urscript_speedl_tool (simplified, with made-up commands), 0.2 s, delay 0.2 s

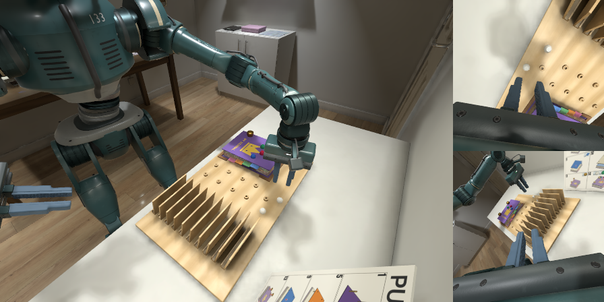R -285 286 231, 82 42 39, 21 41 -89, 12. L 139 422 395, -2 100 1, -93 -2 36, 24. Base. Camera 522, -2 63 77, 100 2 0

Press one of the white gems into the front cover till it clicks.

right: speedl(in_tool([0.000, 0.000, 0.000, 0.00, 0.00, 0.00]), a=5)
right: rq_move(226)
left: speedl(in_tool([0.002, -0.005, 0.031, 0.02, 0.02, -0.02]), a=5)
left: rq_move(200)
set_base([0.000, 0.000, 0.00])
